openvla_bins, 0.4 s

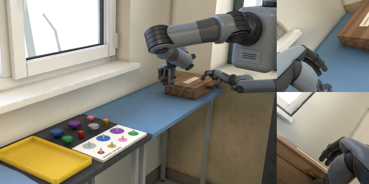R 388 -53 2025, -66 45 60, -50 -86 9, 43, tips 17 17 123, 26 76 125, 6 76 125, -13 40 67. L 150 -42 1781, 2 93 37, 48 31 -82, 29, tips 17 -24 124, 26 -70 125, 6 -70 125, -13 -40 67. Base. Camera 618, 3 -95 -30

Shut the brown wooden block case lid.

128 133 129 128 127 130 110 128 128 128 128 128 128 128 128 128 128 128 128 128 128 128 128 128 128 77 128 128 128 128 128 128 128 128 128 128 128 128 128 128 128
